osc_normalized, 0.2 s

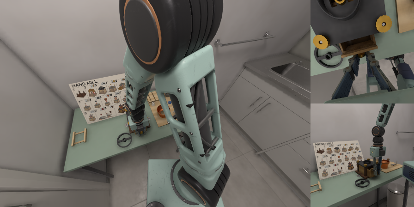R 276 223 61, 1 0 -100, 33 -94 0, 20. Base. Camera -3 135 690, 64 0 -77, 0 -100 0

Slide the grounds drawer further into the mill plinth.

[0.075, 0.031, 0.005, 0.000, 0.000, 0.000, 0.99, 0.000, 0.000, 0.000]
